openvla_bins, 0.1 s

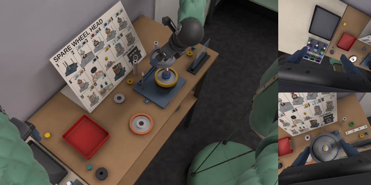R 89 -145 1033, -34 21 92, 67 -62 39, 98. L -323 174 743, 1 53 84, 47 -75 47, 110. Camera 1903, -1 -54 -84

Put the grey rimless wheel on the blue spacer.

133 129 132 128 128 129 205 128 128 128 128 128 128 255
